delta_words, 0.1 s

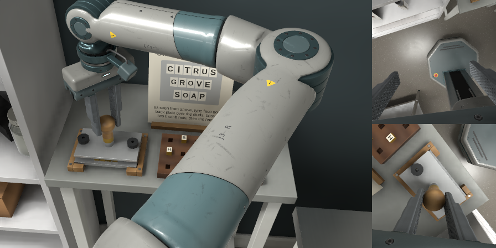R -138 610 581, 0 100 0, -78 0 -63, 36. L -424 378 412, 0 100 0, 98 0 -19, 128. Camera 1611, 4 72 70, 100 -6 0

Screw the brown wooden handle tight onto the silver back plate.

R down 1 away 1 cw 35 close 10 L right 0 tipaway 0
